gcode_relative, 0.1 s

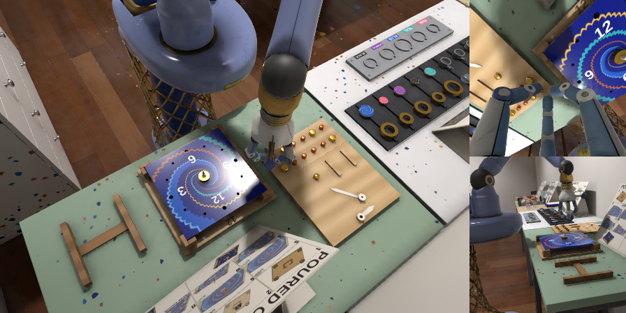R 467 -25 106, 0 0 -100, -95 -31 0, 14, tips 0 -19 145, 11 7 144, -11 7 144. Base. Camera 721 -294 715, -41 29 -86, 55 83 1

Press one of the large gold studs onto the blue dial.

G91 G1 X2.9 Y7.0 Z-2.5 A0.0 B0.0 C1.5 S24.9
M100 (thumb) 0.0 -3.0 2.3
M100 (index) 6.7 3.6 2.7
M100 (middle) -5.4 3.9 2.7
